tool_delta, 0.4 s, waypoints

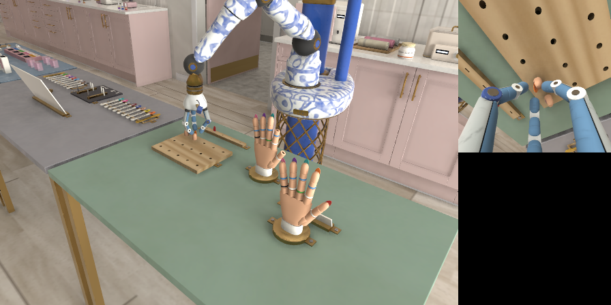R -119 566 1195, 0 100 -1, -97 0 25, 26, tips 0 -20 146, 19 11 146, -17 10 146. Base. Camera 622, 1 49 87, 100 -2 0

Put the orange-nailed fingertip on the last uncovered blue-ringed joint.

R504503498500499543501t500500500i499500500m499500500 B500500500
